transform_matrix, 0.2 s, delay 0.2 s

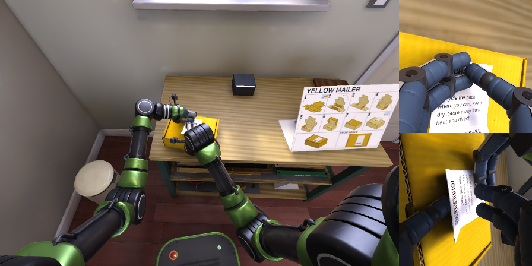R 571 -31 108, 85 4 -52, 52 -19 83, 23, tips 0 -22 145, 12 17 146, -12 18 147. L 657 -48 94, 32 -56 -76, -27 -83 49, 0, tips 0 8 143, 12 -4 146, -12 2 142. Base. Head -8 55. Camera 102 -9 764, 57 -8 -82, -14 -99 0
right matrix: 0.070 0.521 0.851 0.571 0.981 -0.189 0.035 -0.031 0.179 0.832 -0.524 0.108; gripper: 0.023; thumb: 0.000 -0.022 0.145; index: 0.012 0.017 0.146; middle: -0.012 0.018 0.147
left matrix: 0.909 -0.267 0.320 0.657 -0.045 -0.827 -0.560 -0.048 0.414 0.495 -0.764 0.094; gripper: 0.000; thumb: 0.000 0.008 0.143; index: 0.012 -0.004 0.146; middle: -0.012 0.002 0.142
base: 0.000 0.000 0.000
head: -0.138 0.960

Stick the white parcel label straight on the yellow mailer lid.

right matrix: 0.069 0.517 0.853 0.571 0.982 -0.188 0.034 -0.031 0.178 0.835 -0.520 0.113; gripper: 0.027; thumb: 0.000 -0.026 0.147; index: 0.012 0.018 0.146
left matrix: 0.911 -0.265 0.318 0.656 -0.046 -0.828 -0.558 -0.049 0.411 0.494 -0.766 0.087; thumb: 0.000 0.009 0.143; middle: -0.012 -0.009 0.147
